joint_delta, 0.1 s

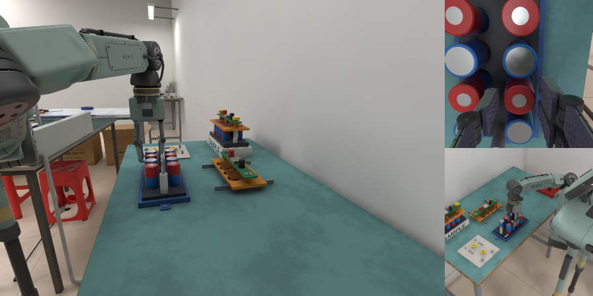R joints 70 111 -63 130 123 -96 -23, 538 16 89, 0 0 -100, -100 0 0, 41. Torso joints 518. Camera 550 -599 284, 29 91 -29, 96 -29 2

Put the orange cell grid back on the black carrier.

R500523536464537472489500
